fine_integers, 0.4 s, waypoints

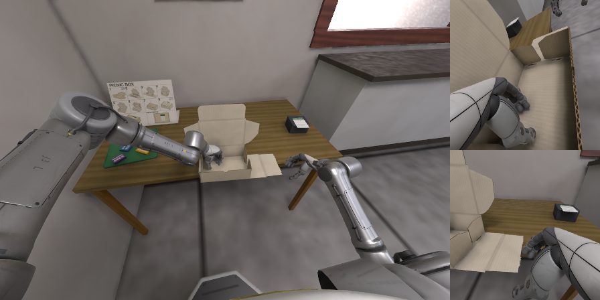R 522 -414 860, 15 50 -85, 96 -29 0, 65, tips 12 10 134, 25 91 135, 7 91 135, -11 92 131. L 656 -58 821, -6 9 -99, -56 82 10, 39, tips 14 -23 134, 25 -78 135, 6 -79 135, -12 -79 131. Base. Head -11 44. Camera 132 -18 1445, 70 -13 -70, -19 -98 0
52159,-41396,86022,-22084,-16341,-6257,6451,1191,994,13408,2471,9062,13549,655,9068,13535,-1127,9177,13124,65611,-5818,82096,9239,-29697,-1538,3946,1402,-2278,13394,2462,-7772,13497,627,-7917,13514,-1150,-7913,13145,0,0,0,-1874,7733

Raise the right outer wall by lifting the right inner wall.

52007,-41750,85800,-22119,-16280,-6235,6384,1194,1061,13358,2471,9029,13550,659,9055,13532,-1130,9157,13124,65096,-5315,80612,9166,-29575,-2065,3953,1417,-2274,13394,2486,-7857,13582,652,-7846,13558,-1146,-7843,13139,-21,24,3,-1828,7722
